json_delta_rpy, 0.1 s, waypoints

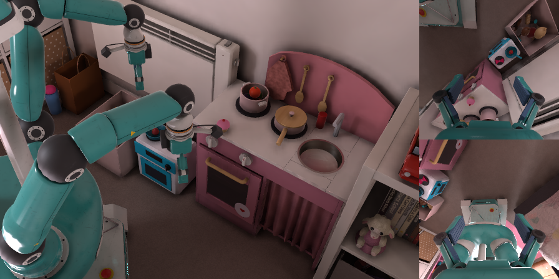R 461 -64 719, 0 0 -100, 0 -100 0, 96. L 380 357 681, 0 0 -100, 0 100 0, 96. Camera 373 -817 1625, 15 67 -73, 98 -18 3

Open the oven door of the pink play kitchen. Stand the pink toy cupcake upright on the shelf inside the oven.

{"right": {"position": {"x": -0.1, "y": 0.1, "z": -29.7}}, "left": {"position": {"x": 0.3, "y": 0.0, "z": -30.3}}}
